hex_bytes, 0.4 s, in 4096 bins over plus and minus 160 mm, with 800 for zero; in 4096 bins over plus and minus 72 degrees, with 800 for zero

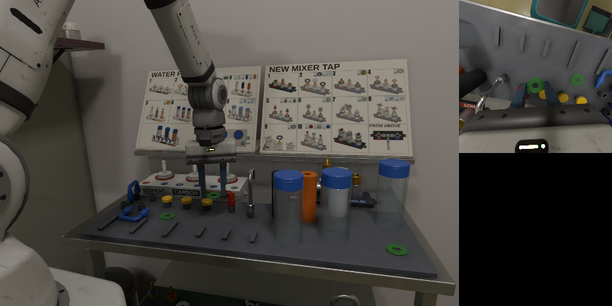R -48 264 667, 0 100 0, -100 0 -5, 35. Camera 343, -1 25 97, 100 4 0

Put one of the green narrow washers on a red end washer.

41B73B6557FD7FA8C3BCE
